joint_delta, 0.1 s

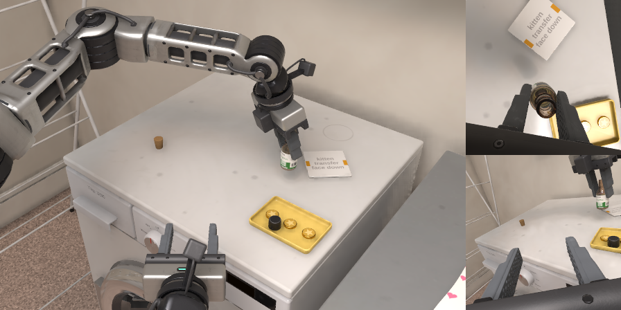R joints 28 5 -53 109 -120 40 -27, 348 201 98, 12 99 -9, 99 -12 0, 56. L joints 117 58 -121 81 -86 71 42, 547 415 95, 29 10 -95, 36 -93 0, 31. Torso joints 341. Camera 349 -382 667, 9 80 -59, 99 -11 0

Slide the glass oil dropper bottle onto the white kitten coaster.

R500500500500501500499500 L438423522319541486415490
